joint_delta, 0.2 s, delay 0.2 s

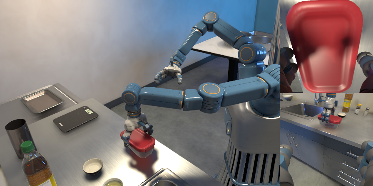R joints 48 46 45 113 49 34 -43, 499 -65 162, 29 92 -26, 95 -31 0, 110, tips 0 -67 116, 15 66 117, -15 66 117. L joints 29 80 84 38 81 -97 53, 642 315 74, 0 0 -100, 69 72 0, 101, tips 0 62 115, 16 -62 117, -14 -62 117. Torso joints 227. Camera 477 1164 751, 14 -87 -47, -99 -10 -10

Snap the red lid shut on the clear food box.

R500500501501501499499499t500500500i500500500m500500500 L506460512535520460520512t500507501i499494500m499495500
